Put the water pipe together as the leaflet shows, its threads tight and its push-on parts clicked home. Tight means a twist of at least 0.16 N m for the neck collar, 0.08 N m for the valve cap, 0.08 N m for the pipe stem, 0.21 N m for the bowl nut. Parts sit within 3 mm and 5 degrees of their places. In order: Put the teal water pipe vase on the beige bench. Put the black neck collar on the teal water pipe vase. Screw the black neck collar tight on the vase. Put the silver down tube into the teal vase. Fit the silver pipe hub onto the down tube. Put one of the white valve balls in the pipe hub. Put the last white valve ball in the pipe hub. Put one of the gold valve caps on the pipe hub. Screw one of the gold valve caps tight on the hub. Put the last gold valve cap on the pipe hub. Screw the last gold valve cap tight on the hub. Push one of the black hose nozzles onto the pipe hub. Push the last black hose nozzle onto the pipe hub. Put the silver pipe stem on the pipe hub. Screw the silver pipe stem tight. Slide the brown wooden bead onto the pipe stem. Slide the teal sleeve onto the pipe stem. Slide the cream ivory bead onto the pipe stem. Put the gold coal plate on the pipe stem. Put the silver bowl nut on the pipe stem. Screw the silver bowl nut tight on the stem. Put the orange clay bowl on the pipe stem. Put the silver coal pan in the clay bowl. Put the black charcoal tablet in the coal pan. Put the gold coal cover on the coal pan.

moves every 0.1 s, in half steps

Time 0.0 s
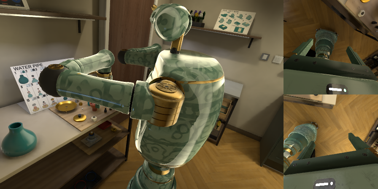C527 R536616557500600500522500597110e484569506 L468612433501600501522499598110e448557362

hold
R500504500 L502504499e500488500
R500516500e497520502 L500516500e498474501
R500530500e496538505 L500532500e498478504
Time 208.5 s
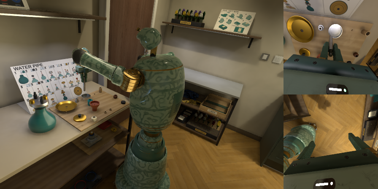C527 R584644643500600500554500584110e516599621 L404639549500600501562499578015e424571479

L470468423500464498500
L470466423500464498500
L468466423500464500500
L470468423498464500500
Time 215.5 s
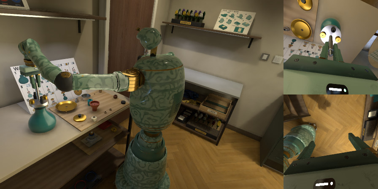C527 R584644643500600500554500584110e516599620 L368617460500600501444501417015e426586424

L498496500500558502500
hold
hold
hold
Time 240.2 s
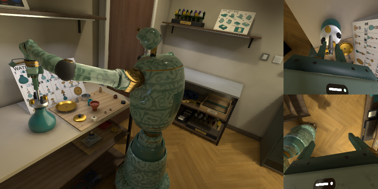C527 R584644643500600500554500584110e516599620 L368618461500600501450499587028e430571422

L502500500500400500500
L501498498500432500500
L500498498500474500500
hold
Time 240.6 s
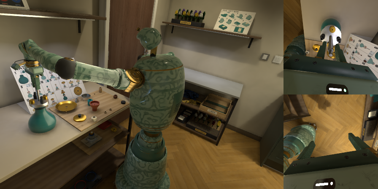C527 R584644643500600500554500584110e516599620 L368617460500600500420500560028e430569422

L502500501502500500471
hold
hold
hold
hold
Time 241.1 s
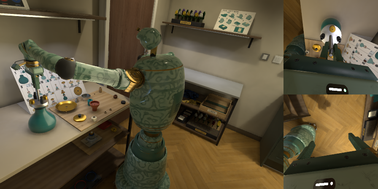C527 R584644643500600500554500584110e516599620 L368618461500600501420499560015e430569422

L500498498500512500500
L500498498500530500500
L500498500500560502500
L500498500500590502500e500506498
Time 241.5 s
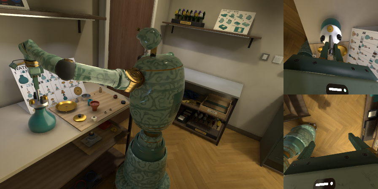C527 R584644643500600500554500584110e516599621 L368618460500600501445499583015e430571422

L500498500500602502500
L500498500500604502500
L500498500500608502500
L500498500500608502500
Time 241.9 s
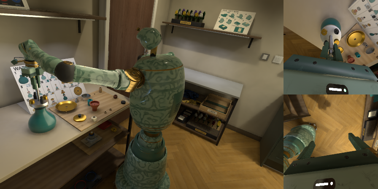C527 R584644643500600500554500584110e516599620 L368618460500600501523499597015e429573422

L500498500500606502500
L500498500500606500500
L500498500500606500500
L500498500500606502500
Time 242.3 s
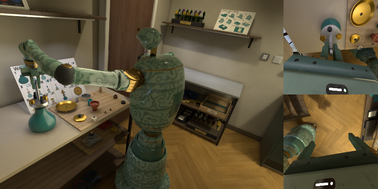C527 R584644643500600500554500584110e516599620 L368618460500600501586499550015e428576422

L500498500500608502500e500506498
L500496500500606500500
L500496502500606500500
L500496502500606500500
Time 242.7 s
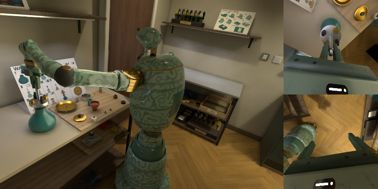C527 R584644643500600500554500584110e516599620 L368618460500600500596500472015e428578422

L500496500500608500500
L500496500500608500500
L502496500500606500500
L502496500500606500500
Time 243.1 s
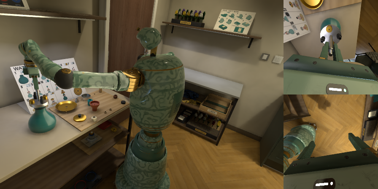C527 R584644643500600500554500584110e516599620 L368618460500600501545501411015e428582422

L500496500500606500500
L500496502500606500500
L502496500500608500500
L502496500500606500500e497504503
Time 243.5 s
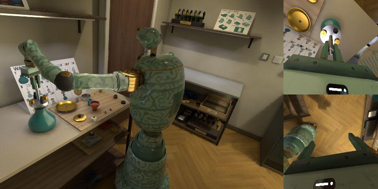C527 R584644643500600500554500584110e516599620 L368618460500600501465501406015e427585423

L500496500500588500500
L500494500500566500500
L502494500499548502500
L502494500500538502500
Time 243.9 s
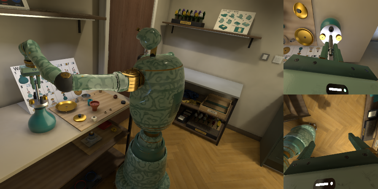C527 R584644643500600500554499584110e516599621 L368618460500600501427500432016e427586423

L502494500500528500500
L502498500500494500500
hold
hold
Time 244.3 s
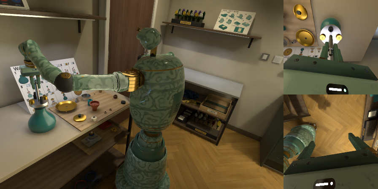C527 R584644643500600500554500584110e516599621 L368618460500600502426501433015e427587423

hold
hold
L502498500500502500500
L502498500500504500500
L502498500500506500500
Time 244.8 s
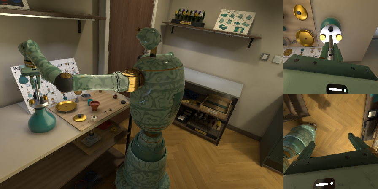C527 R584644643500600500554500584110e516599621 L368618460500600502425501433015e427587423

L502498500500508500500
L502498500498508500500
L502498500498508500500
hold
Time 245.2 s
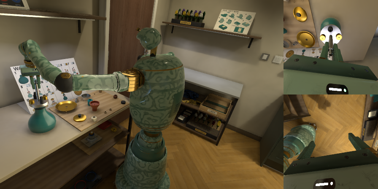C527 R584644643500600500554500584110e516599621 L368618460500600501422501437015e427587423

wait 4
L504496499
hold
L504496499500502500500
hold
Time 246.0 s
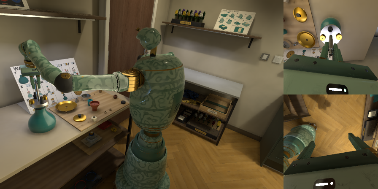C527 R584644643500600500554500584110e516599621 L368618460500600501422501438015e427587423

hold
L502496500500500500513
hold
hold
L502500500
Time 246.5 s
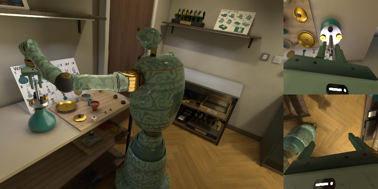C527 R584644643500600500554500584110e516599621 L368618460500600502422501438028e427587423

hold
hold
hold
L502478500
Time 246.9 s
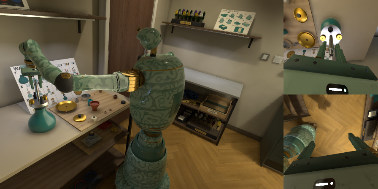C527 R584644643500600500554500584110e516599621 L368618460500600501422501438028e427587423

L502456500
L502438500
L502432501e499452513
L509448510500502502500e503454503
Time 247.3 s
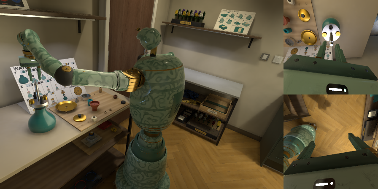C527 R584644643500600500554500584110e516599621 L369604461499600502421500438028e426579425

L518472520500504502500e505474497
L532500537505506503500
L547522554507510504500
L556536566507512504500
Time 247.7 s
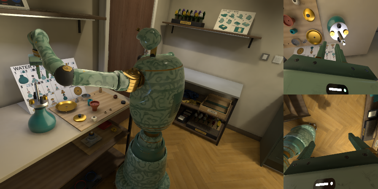C527 R584644643500600500554500584110e516599621 L377606470496600505418500443028e428578422

L562542575507512504522
L565544576509512504500
L565544578509512504500
L565542578509512504500
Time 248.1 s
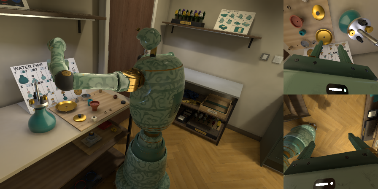C527 R584644643500600500554500584110e516599621 L391615487493599511413499451050e428583421

L565542578509512502500
L565542578509512502500
L565542578511512503500e489516523
L565542578511512503500
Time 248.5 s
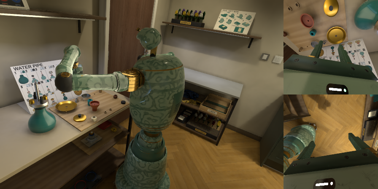C527 R584644643500600500554500584110e516599621 L405625505492598517409500458050e426587425

L565542578509512502500
L565544578509512502500
L565544578511514503500
L565540576511512503500
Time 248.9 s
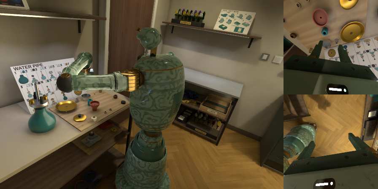C527 R584644643500600500554500584110e516599620 L419634522492597524406500467050e422593435

L567540578511512501500
L566542580511512501500
L565542578509512504500
L565542576509512504500
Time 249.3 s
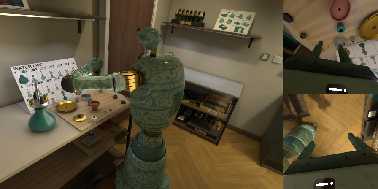C527 R584644643500600500554499584110e516599620 L433644539492595531403500476050e420600450

L565542578511512501500
L567542578511512501500
L567542578511512501500
L565542578511512501500
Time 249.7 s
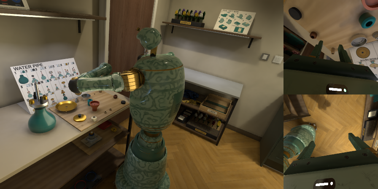C527 R584644643500600500554499584110e516599620 L448653556495593538401500484050e423609467

L565540578511512501500
L565540576511512501500
L564542572511512501500
L550548558511510501500
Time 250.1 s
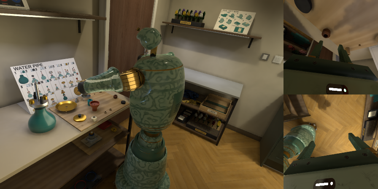C527 R584644643500600500554500584110e516599620 L462663572497590544400500493050e429618482

L533552539508508500500
L517544518
L505530505
L500516500
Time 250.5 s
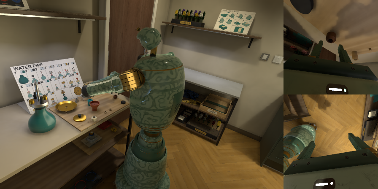C527 R584644643500600500554500584110e516599620 L465671576499589546400501496050e434625485

L500506500
hold
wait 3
L498500499
hold
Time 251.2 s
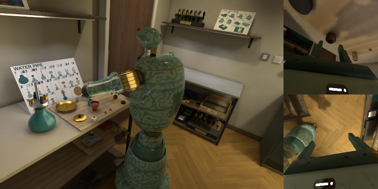C527 R584644643500600500554500584110e516599620 L465672576499589546400501496050e434626485

hold
hold
L502502500
L504504499
L506506499
